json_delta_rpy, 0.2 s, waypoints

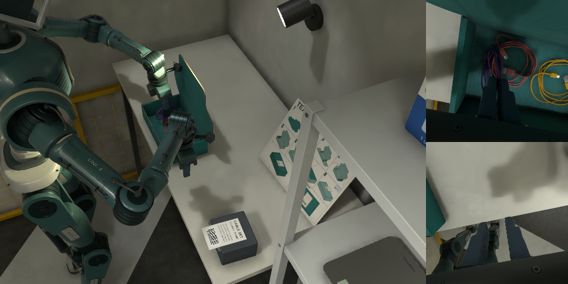R 409 -255 943, 1 0 -100, 1 -100 0, 24. L 463 86 910, 13 1 -99, 1 -100 -1, 4. Base. Camera 124 -1141 2072, 27 62 -73, 92 -40 0

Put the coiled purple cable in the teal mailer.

{"right": {"position": {"x": -0.2, "y": -0.1, "z": 0.0}, "rotation": {"roll": 0.3, "pitch": -0.1, "yaw": -0.2}}, "left": {"position": {"x": 0.3, "y": -32.6, "z": -37.7}, "rotation": {"roll": -0.1, "pitch": -0.1, "yaw": 0.0}, "grip": 0.03}, "base": {"forward": 0.0, "left": -0.2, "turn_left": 0.0}}
